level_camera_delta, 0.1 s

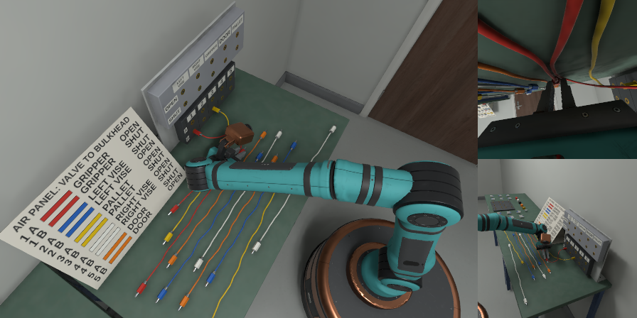R 18 876 519, 51 55 66, -79 0 61, 14. Camera 897, 2 87 49, 100 -2 0

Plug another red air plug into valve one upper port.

R499486499500500500486
